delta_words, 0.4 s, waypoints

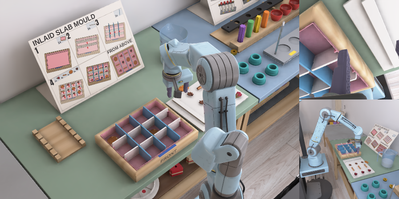R 83 1139 1157, 0 100 0, 92 0 40, 55. Base. Camera 2014, 0 71 70, 100 0 0

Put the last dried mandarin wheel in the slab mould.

R right 45 down 21 away 71 ccw 13 B500500500
